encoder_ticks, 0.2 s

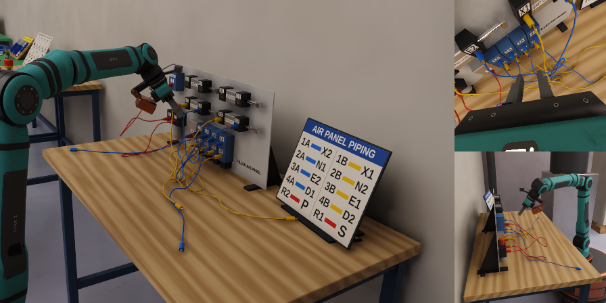R joints -44 4 87 -29 69 -120, 643 427 225, 56 -10 -83, -18 -98 0, 28. Base. Camera 193 -1059 617, 38 87 -32, 92 -38 5
1543,2096,3038,1715,2838,686,28,0,0,2048

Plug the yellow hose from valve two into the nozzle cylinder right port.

1554,2072,3092,1681,2896,838,28,0,0,2048
